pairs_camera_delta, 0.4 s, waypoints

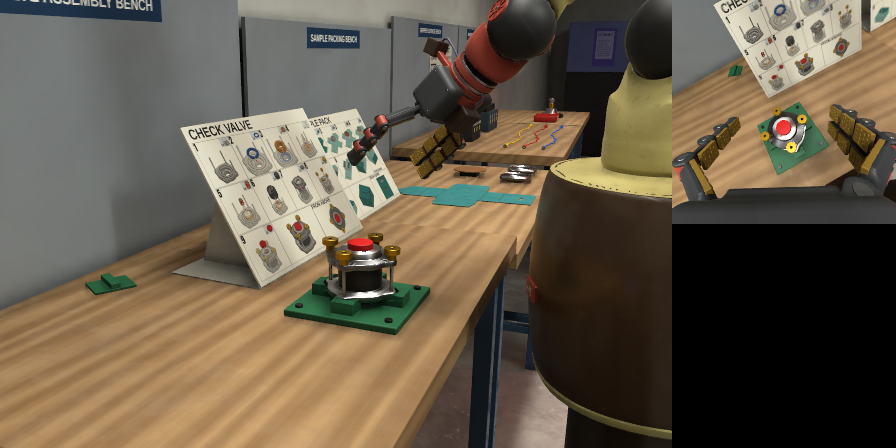R 74 -88 972, -56 56 61, 74 1 67, 132. Base. Camera 390, 0 -97 -26

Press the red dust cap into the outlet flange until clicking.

position x=+2 y=+0 z=+0 rotation rx=+0.0 ry=+0.0 rz=-0.1
